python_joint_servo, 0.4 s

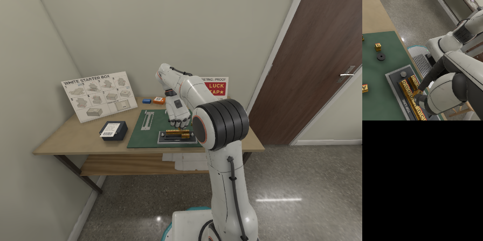R joints -20 24 75 -58 138 117, 553 135 109, 16 8 -98, -86 -49 -17, 0, tips 21 52 176, 23 82 178, 9 64 89, -14 61 79, -31 59 72. Torso joints 313. Base. Head -3 40. Camera 27 153 590, 77 -3 -64, -4 -100 0
arm.servo_j([-0.341, 0.412, 1.308, -1.007, 2.409, 2.047])
arm.gripper.move(0.000)
arm.move_thumb(0.021, 0.052, 0.176)
arm.move_index(0.023, 0.082, 0.178)
arm.move_middle(0.009, 0.064, 0.089)
arm.move_ring(-0.014, 0.061, 0.079)
arm.move_little(-0.031, 0.059, 0.072)
torso.move(0.313)
base.move(0.000, 0.000, 0.000)
head.move(-0.044, 0.697)

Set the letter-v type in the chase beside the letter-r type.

arm.servo_j([-0.286, 0.367, 1.388, -0.697, 2.302, 2.602])
arm.move_thumb(0.023, 0.066, 0.172)
arm.move_index(0.025, 0.069, 0.173)
arm.move_ring(-0.015, 0.061, 0.079)
